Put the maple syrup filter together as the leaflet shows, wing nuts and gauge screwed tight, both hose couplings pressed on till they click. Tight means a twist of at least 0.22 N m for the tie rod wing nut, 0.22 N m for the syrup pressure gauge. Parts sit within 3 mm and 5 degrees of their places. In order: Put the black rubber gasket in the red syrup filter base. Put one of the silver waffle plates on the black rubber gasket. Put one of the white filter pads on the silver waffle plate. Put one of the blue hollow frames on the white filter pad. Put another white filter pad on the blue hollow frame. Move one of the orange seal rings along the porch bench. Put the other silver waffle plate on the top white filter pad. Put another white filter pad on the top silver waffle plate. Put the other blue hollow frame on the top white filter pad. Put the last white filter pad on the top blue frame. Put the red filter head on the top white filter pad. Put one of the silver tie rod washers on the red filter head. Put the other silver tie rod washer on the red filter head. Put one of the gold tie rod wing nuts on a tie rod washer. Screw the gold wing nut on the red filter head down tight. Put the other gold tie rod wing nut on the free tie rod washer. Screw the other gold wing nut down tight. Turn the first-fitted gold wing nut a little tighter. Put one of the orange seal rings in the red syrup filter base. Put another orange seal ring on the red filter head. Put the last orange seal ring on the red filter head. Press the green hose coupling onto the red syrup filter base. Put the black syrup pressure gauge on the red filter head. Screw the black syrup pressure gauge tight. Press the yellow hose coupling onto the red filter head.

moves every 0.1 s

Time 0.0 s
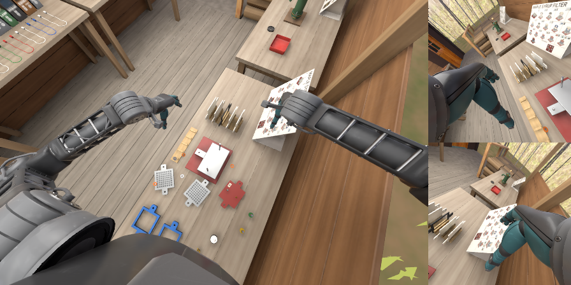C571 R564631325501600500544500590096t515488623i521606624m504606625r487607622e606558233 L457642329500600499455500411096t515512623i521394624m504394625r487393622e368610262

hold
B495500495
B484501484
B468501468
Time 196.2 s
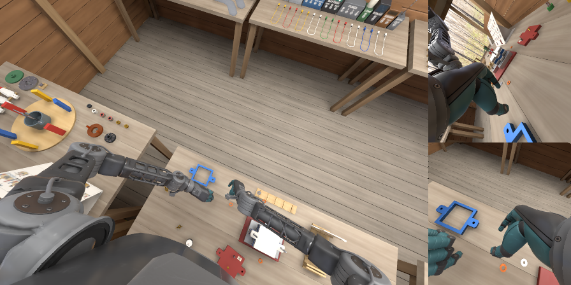C570 R516721262458590485533530590029t515516624i515577626m506543574r490540566e591624200 L488721257543590510430526567029t515484624i515423625m506456574r490459566e391619282

R456523529520505498500e447536495 L473510532508530493500
R459521527519504498500e446531496 L474510532509530494500
R470516520515503498500t500499500e456521497 L475510532509530494500
R481511513510503498500e469513498 L475510532508530494500
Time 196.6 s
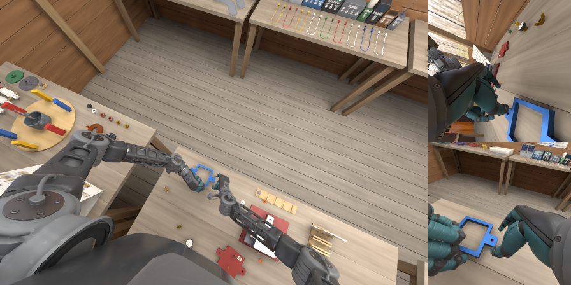C570 R499729273460591511537506593029t515516624i515577626m506543574r490540566e571636199 L477725270555584500469521593029t515484624i515423625m506456574r490459566e395616289

R491507506506502499500e482507499 L475510532508530493500
R496503503 L476509532509530493500
R500501501 L476509532509530494500
L477509531509529494500
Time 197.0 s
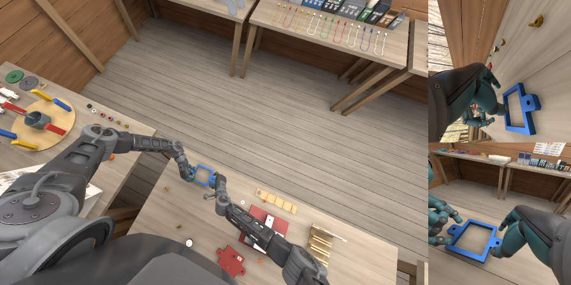C570 R497731275461591516539501592030t515516624i515577626m506543574r490540566e566638198 L466729283560579485513509599029t515484624i515423625m506456574r490459566e402616294

L482508525507523495500
L488506517505516497500
L494503509503509498500
L497502504501505499500
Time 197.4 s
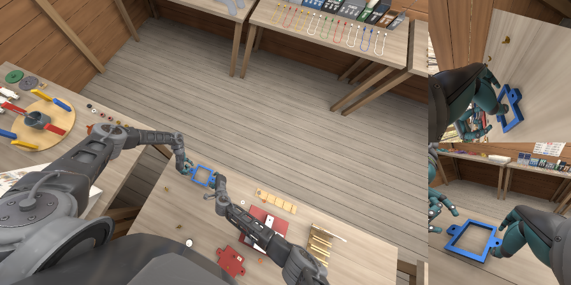C570 R497731275461591516539501592030t515516624i515577626m506543574r490540566e566638198 L461731291560576475538500593029t515484624i515423625m506456574r490459566e408616296

hold
hold
hold
hold
hold
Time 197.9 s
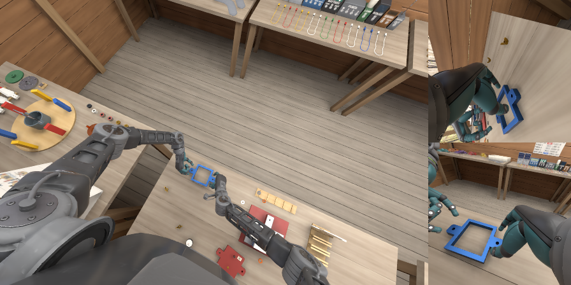C570 R497731275461591516539501592030t515516624i515577626m506543574r490540566e566638198 L460731291559576474539500592029t515484624i515423625m506456574r490459566e409617296

R501510501 L500509500
R502519502 L500518500
R502520501 L501520498
R501516501 L501516499
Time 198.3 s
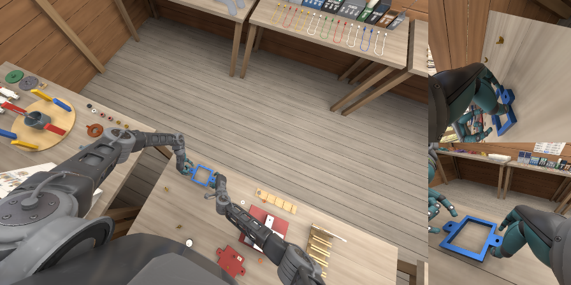C570 R497737276461591516539501592030t515516624i515577626m506543574r490540566e562639199 L460737291559576474539500592029t515484624i515423625m506456574r490459566e415621293

R501513501 L500513500
R500510500 L500511500
R500506499
L500502500
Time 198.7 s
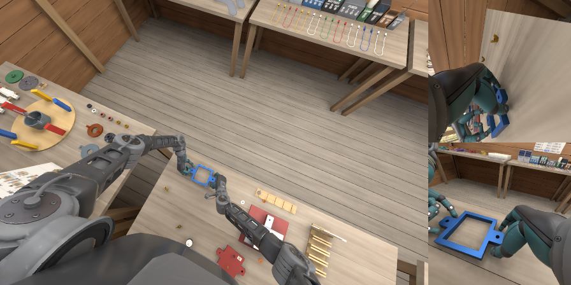C570 R498741276461591516539501592030t515516624i515577626m506543574r490540566e559640200 L461741291560576474539500592029t515484624i515423625m506456574r490459566e421625289

hold
R500500500
Rt500505500i500495500 Lt500495500i500505500
hold
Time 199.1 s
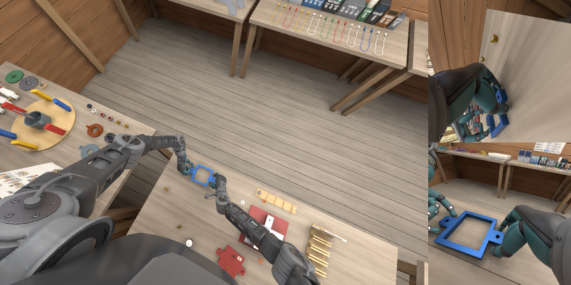C570 R497741276461591516539501592026t515518624i515575626m506543574r490540566e558640200 L460741291559576474539500592026t515482624i515425625m506456574r490459566e421625289

R500499501t500505500i500495500 L500499500i500505500
Rt500504500i499495500 Lt500496500i500505500
R500500500t500504500i499495500 L500501500t500496500i500505500
Rt500504500i500494500 Lt500496500i500505500
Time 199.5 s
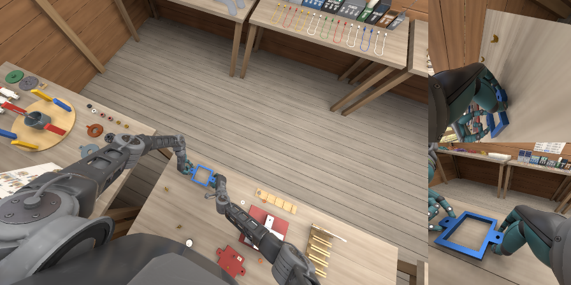C570 R497741276461591516539501592019t515523624i515570626m506543574r490540566e559640200 L460741291559576474539500592018t515477624i515431625m506456574r490459566e421625290

Rt500504500i500494500 Lt500496500i500505500
R500501500t500504500i500499500 L500500500t500501500i500501500
Rt501506499i501492498 Lt501489498i502512497m500500499r500500499
Rt502518495i503481494m500500498r500500498 Lt502477493i503523492m500500497r500500497
Rt503528490i505470488m500500497r500500497 Lt502475493i503523492
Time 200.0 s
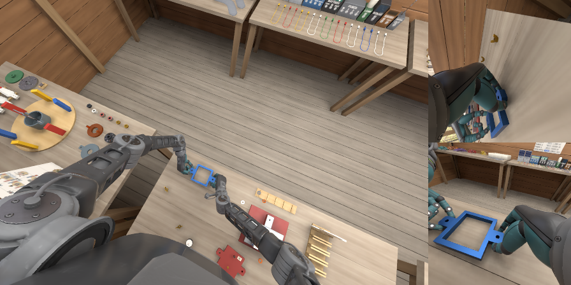C570 R498741276461591516539501592014t515526624i515567625m506543573r490540565e558640200 L460741291559576474539500592015t515475624i515433625m507456572r490459564e421625289

Rt503531488i506468486m500500497 Lt501485496i502514496m500500497r500500497
R500498500t502531488i505467486m500500497r500500497 L500498500t501487497i502513497m500500497r500500497
R500492500t503531488m500500497r500500497 L500492500m500500497
R500483500m500500497e515496500 L500484501i502513496m500500497r500500497
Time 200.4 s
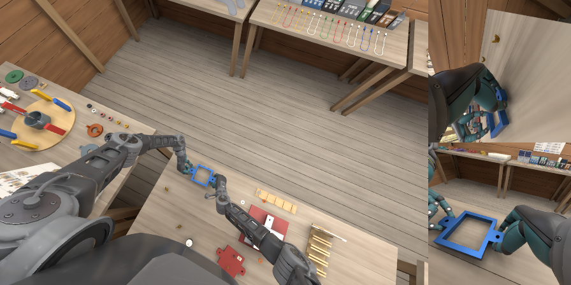C570 R498739276461591516539501592014t515526624i516567625m506543569r490540561e559640199 L460739291559576474539500592015t515475624i515433625m507456568r490459561e419624290

R500470501501499500500m500500497r500500497e523494499 L500471501
R500460501e527492496 L501460501t501485496i502515495m500500497r500499497
R500453500m500500497r500501497e528491495 L500452500m500500497r500499497
R500450500e527490497 L500449500500500500500t501482495i502518495m500500497
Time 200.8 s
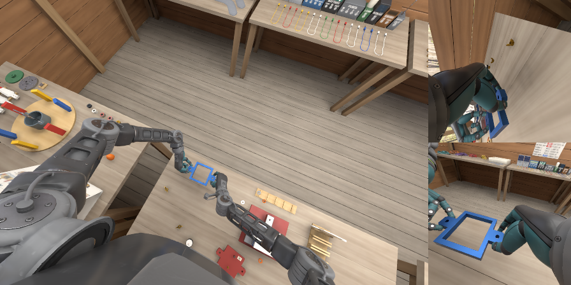C570 R498722276461591517539500592013t516526624i517567625m506543566r490541558e570636198 L460722291559577475539500592015t515474624i515433625m507456565r490458557e404612298

R500449500m500500497r500501498e525490498 L500448500t502479493i503521493m500499498r500499498
R500451500e521490500 L500450500t502476492i504524492m500499498
R500460499 L500459500t503473491i505527490r500499499
R501471500m500501499r500501499 L501471500t503471489i505530488
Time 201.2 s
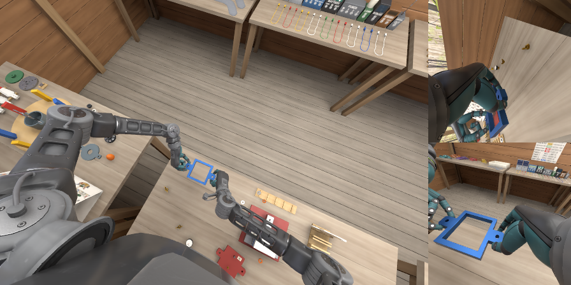C570 R497703276461591517539500592014t516526624i517567625m506543564r490542556e579633197 L460703291559577475539499592015t516474624i518433625m507455563r490457556e391598301

R501485500 L500485499
L499495500
R500499500
hold
B500500499
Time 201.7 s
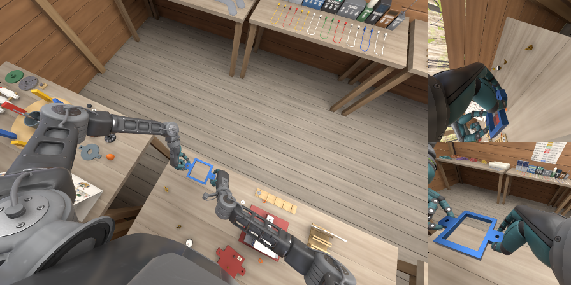C570 R498701276461591517539500592014t516526624i517567625m506544563r490543556e580632197 L460701291559577475539500592014t515474624i516433625m507455563r490457555e390596301

B500500492
R500500500 B500500479
B500500464
B500500451
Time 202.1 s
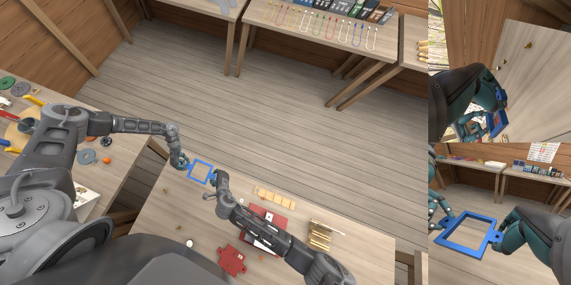C571 R500705273461591517541500591014t516526624i517567625m506544563r490543556e581636192 L463705289559577473541500591014t515474624i516433625m507455563r490457555e393601301

B500500440
B500500431
B500500426
B500500425
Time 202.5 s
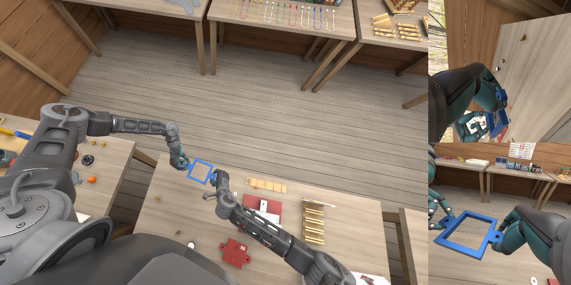C570 R503705274461591517539500592014t516526624i517567625m506544563r490543556e585636192 L466705289559577475539500592014t515474624i516433625m507455563r490457555e398600302

B500500427
B500500433
B500500441
B500500452
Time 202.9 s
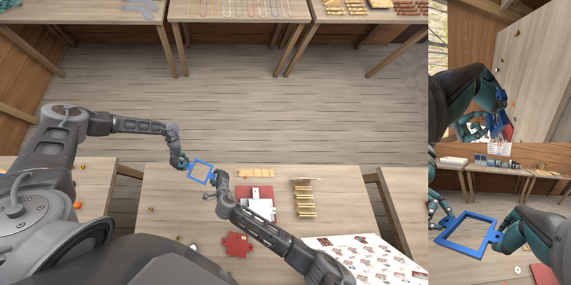C570 R503704274461591517541500591014t516526624i517567625m506544563r490543556e583635193 L466704290558577473542500591014t515474624i516433625m507455563r490457555e395600302

B500500465
B500500480
hold
hold
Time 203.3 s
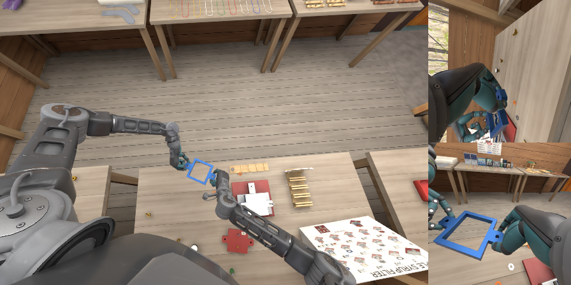C570 R499707277461591517539500592014t516526624i517567625m506544563r490543556e581638198 L462707292559577474540500592014t515474624i516433625m507455563r490457555e391602303

hold
hold
hold
R511499495500498500500 L510500493500498499500
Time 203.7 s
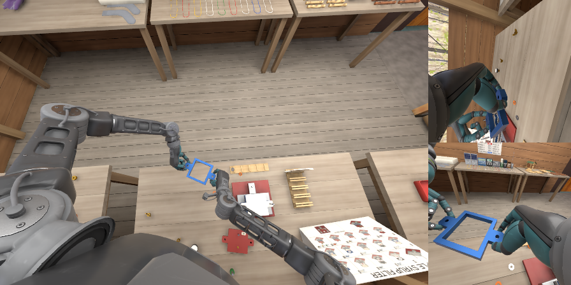C570 R499707277461591517539500592014t516526624i517567625m506544563r490543556e581638198 L462707292559577475540500592014t515474624i516433625m507455563r490457555e391602303

R523499490500496500500 L521500485499496498500
R537500484500494500500 L534500475499494497500
R543500482500492500500e537475482 L539500472499493497500
R547500480500492500500e538470482 L543500469499492496500
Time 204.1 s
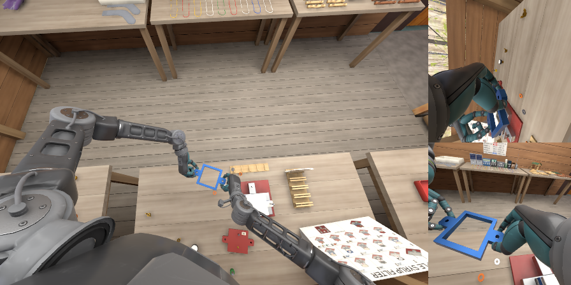C570 R515707270460591513531500595014t516526624i517567625m506544563r490543556e592631191 L476707282564574479532500595014t515474624i516433625m507455563r490457555e394606303

R548500480500492500500e535469480 L544500468499491496500
R546500480500491500500e531468479 L543500467499491497500
R546500480500491500500e527468479 L544500468499492497500
R547499480500492501500e523468479 L545500468499492496500
